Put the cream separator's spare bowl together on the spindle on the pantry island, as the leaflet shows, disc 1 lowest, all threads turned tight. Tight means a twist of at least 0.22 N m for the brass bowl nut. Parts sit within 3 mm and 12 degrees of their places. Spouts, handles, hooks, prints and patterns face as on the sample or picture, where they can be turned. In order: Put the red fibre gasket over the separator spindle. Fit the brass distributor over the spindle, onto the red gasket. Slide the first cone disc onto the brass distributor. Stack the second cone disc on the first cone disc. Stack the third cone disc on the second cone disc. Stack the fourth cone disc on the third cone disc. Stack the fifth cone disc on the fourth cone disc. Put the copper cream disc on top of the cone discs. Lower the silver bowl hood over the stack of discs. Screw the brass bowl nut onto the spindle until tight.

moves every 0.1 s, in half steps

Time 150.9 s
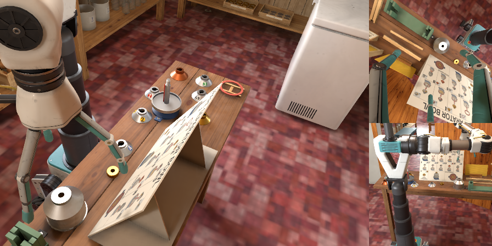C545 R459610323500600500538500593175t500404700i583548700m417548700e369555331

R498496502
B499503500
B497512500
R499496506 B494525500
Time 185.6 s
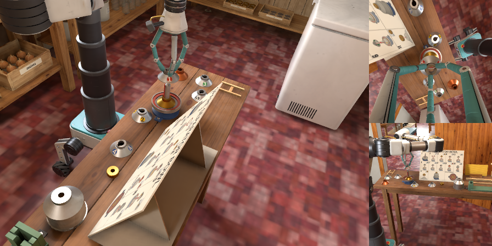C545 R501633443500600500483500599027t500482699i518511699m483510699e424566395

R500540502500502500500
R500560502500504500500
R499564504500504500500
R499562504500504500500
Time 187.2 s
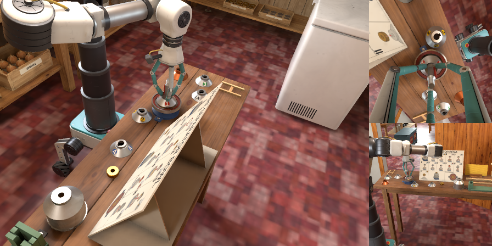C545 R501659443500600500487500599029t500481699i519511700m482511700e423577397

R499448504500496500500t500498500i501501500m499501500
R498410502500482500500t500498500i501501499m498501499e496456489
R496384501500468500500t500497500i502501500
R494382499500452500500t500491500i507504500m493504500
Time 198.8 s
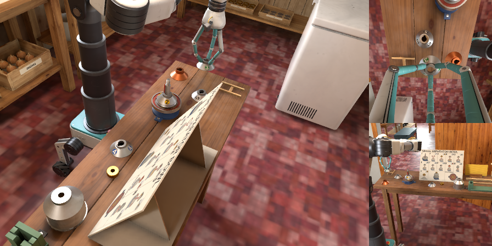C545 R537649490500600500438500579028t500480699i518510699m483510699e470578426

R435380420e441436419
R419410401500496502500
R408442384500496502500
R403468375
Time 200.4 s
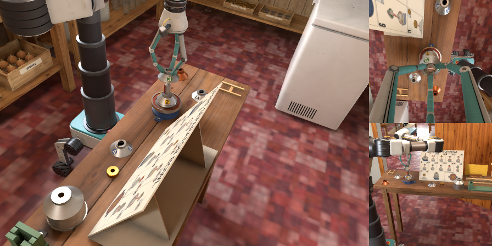C545 R501633444500600500435500576028t500480699i517510699m482510699e424567395

R498522502e491500497
R498546500500502500500e487512498
R498562500500504500500
R498568502500506498500
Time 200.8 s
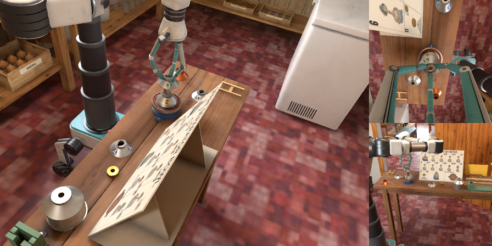C545 R501640443500600500436500577028t500480699i517511699m482510699e424569395

R499568504
R499564504
R498556502
R498546502
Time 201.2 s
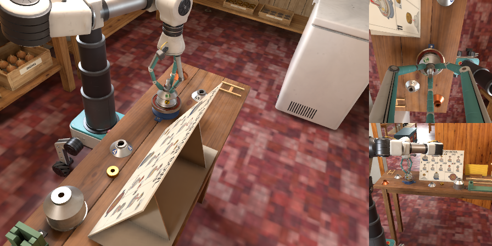C545 R501651443500600500437500578028t500480699i517510699m482510699e423574396

R498530502i489494496m514492495
R499514504
hold
hold
Rt500507498i491496497m509494497
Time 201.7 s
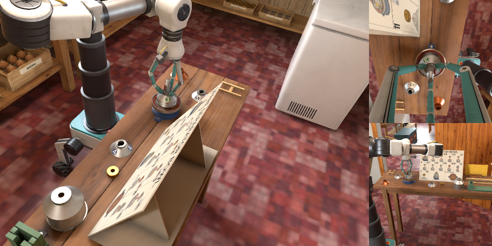C545 R501654443501600500437500578028t500480699i517510699m483510699e423575396

R498492502t500502499i497499499m503498499
R498474502t500499500i501500500m499500500
R498450502t500499500i501501500m499501500
R498418502t500498500i502501500m498501500
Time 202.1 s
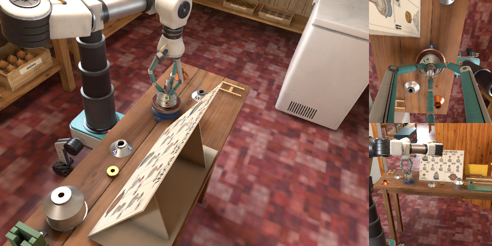C545 R501651443501600500437501578031t500478699i519511699m481511699e423574396

R498396500t500498500i502501500m498501500
R490398488500502502500t500494500i505503500m495503500
R476420470t500489500i509505500m491505500
R454460437t500491501i508505501
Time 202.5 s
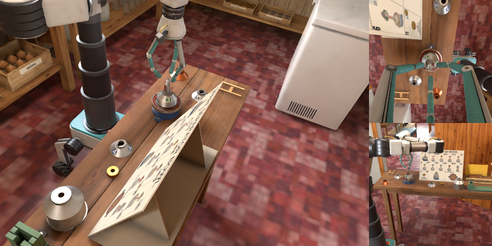C545 R500636441500600500437500578044t500471699i524514699m476514699e421568394

R437494408e395470478
R423520388t500498500m498501500
R419534378500502500500t500499500
R417542377i501500500
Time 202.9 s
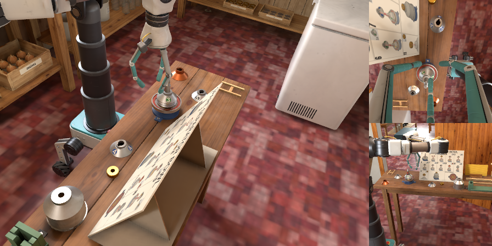C545 R488637424500600500438500578055t500466699i529517700m471517699e403563391

R417546377
R417552379
R423560386
R436578406
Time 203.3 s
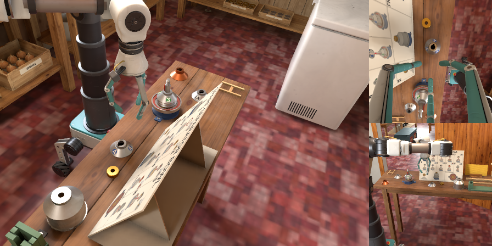C545 R476644406500600501438499579056t500465700i530517700m471517699e384560392

R454592433
R473586460
R487566482498502498500
R495540497
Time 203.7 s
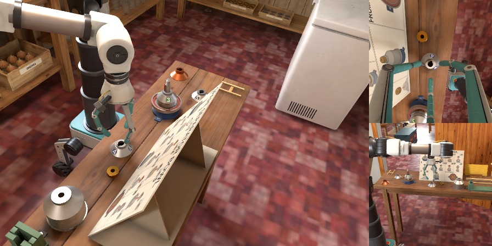C545 R468660394500600501438499579056t500465700i530517700m471517699e380561393

R498518502
hold
R499500504500500500500
hold
hold
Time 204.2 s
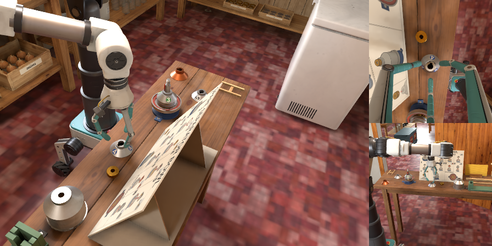C545 R468663394500600500439500579056t500465700i530517700m471517699e380562393

hold
R501514504t500503500i497499500m502499501
R501530506t500505500i495498500m504498501
R501540506t500505500i495498500
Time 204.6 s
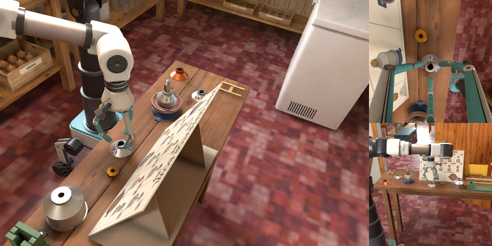C545 R468665394500600500439500579051t500468700i527516700m472516700e381563393

R501536506t500505500i496497500m505497500
R499522504t500505500i496497500m505497500
Rt500505500i496497500m505497500
Rt500505500i495498500m505497500
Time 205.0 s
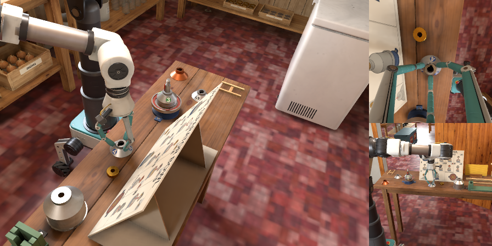C545 R468670394500600500439500579036t500476700i521512700m479512700e382565393

Rt500505500i495498500m505497500
Rt500501500i499500500m505497500
R498498502t500503499i495496498m505497498
Rt500507497i491494496m509495496
Rt500507498i491494497m507496497
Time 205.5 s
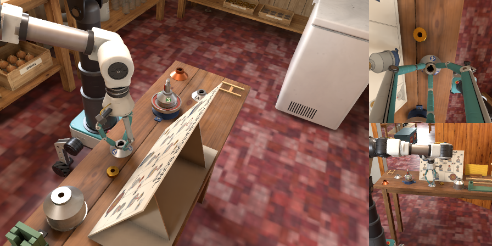C545 R468670394500600500439500579029t500478699i519511699m483510699e382564393

Rt500508498i490495497m509495497
hold
R498486502t500508498i489494497m510494497
R499466504500502500500t500508498
R501430506500512500500t500509498i488493497m512494497
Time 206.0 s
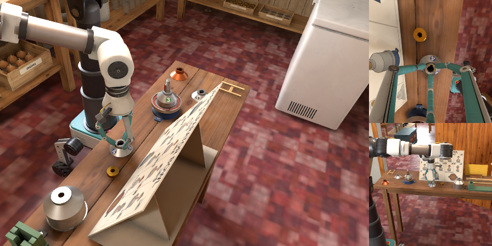C545 R468669394500600500439500579028t500479699i518511699m483509699e382564393

R506392511500530500500t500510497i487492496m513493496
R512366522500550500500
R523352539500566500500
R535360561500578502500
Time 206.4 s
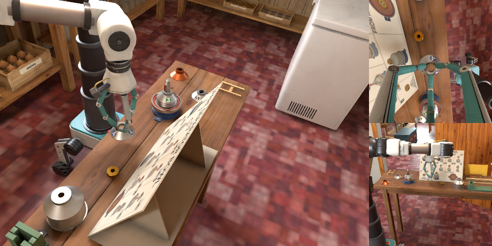C545 R470649397501600500460500591028t500480699i518511699m484510699e380560393

R552376584500584502500e553494491
R566406606500586502500e577500488
R577438622500586500500
R583466634500586500500
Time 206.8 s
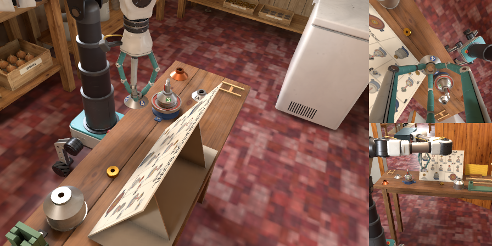C545 R479633410500600500501500600028t500480699i518511699m484510699e391560391

R587486637500586500500
R585494635500580500500
R579496626500570500500t500509498i486491495
R563502603502552500500
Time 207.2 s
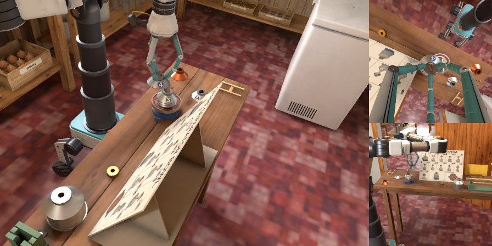C545 R495630434500600499551501586028t500480699i518511699m484510699e415565393

R543512572502532500500
R522516541
R507512519
hold
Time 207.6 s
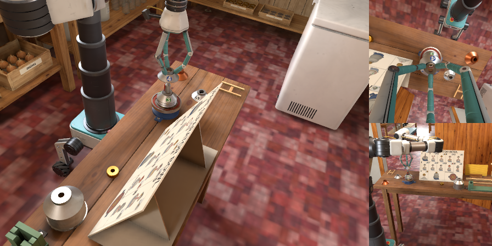C545 R501632443500600500563500578028t500480699i518511699m484510699e424568395

hold
hold
R498518502e489504498
R500540500e492508499
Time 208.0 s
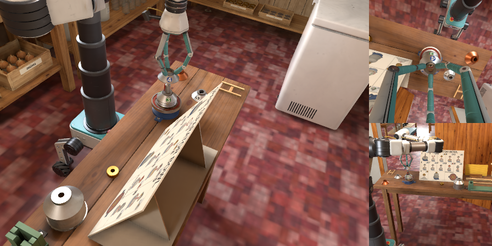C545 R501634443500600500563500578028t500480699i518511699m484510699e424568395

R498560500
R498566500
R498562502500500498500
R499556504
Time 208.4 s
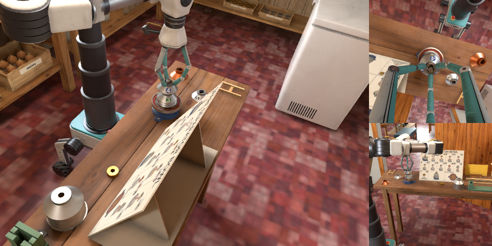C545 R501645443500600500563500578028t500480699i518511699m484510699e423571395

R499548504
R499540504
R500526502
hold
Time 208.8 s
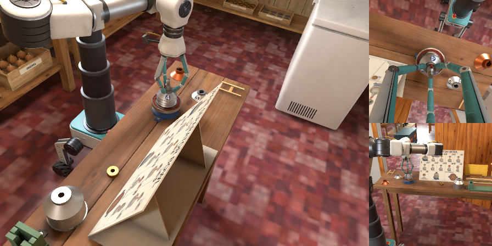C545 R502652443500600500563500578028t500480699i518511699m484510699e423575396

hold
hold
R498498502t500505499i493496498m507497498
R498492502t500501500i500500501m501500500
R499476504t500499500i501500500m499501500
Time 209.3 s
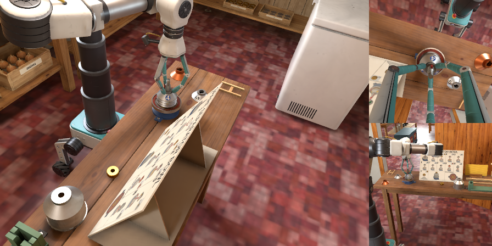C545 R502652443500600500563499578029t500479699i519511699m484510699e423575396

R499454504498498500500t500498500i501501500m498501500
R499424504498494500500t500498500i501501499m498501500
R501406504500486500500t500497500i502501500m498501500
R515412514500478500500t500492500i507504500m491505500
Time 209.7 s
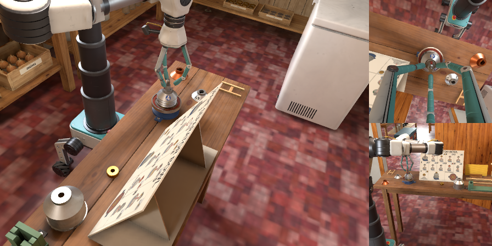C545 R502642443501600500561500580034t500476699i521512699m481511699e424571395

R531436527500472500500t500490500i509505500m489506500
R559474548500468502500
R583508566500468502500e596508538
R600534580500468500500t500499500
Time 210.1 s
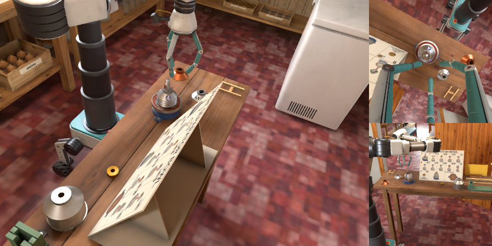C545 R510635449500600500546500589055t500466699i529517699m471517699e434569399

R607550585498468498500
R604564583498466498500
R595578577500468498500
R576592560500472498500
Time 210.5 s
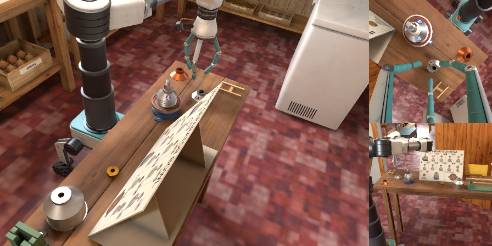C545 R528645462499600500528500596056t500466699i529517699m471517699e453575410

R554598543500478498500
R529586523500486498500
R512562512
R501536506
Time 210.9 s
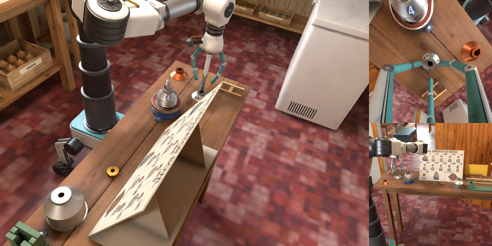C545 R535660468499600500518500598056t500466699i529517699m471517699e459582417

R498516502
R498506502
hold
hold
